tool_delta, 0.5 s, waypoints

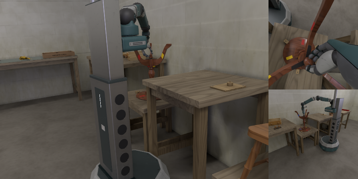R 134 201 1960, 60 80 -8, -79 60 9, 23, tips 16 31 124, 24 69 125, 6 69 125. Base. Camera 1154, -2 26 97, 100 6 0

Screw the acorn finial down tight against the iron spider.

R496498503497576612484t501516495i499493499m500494499 B500500500
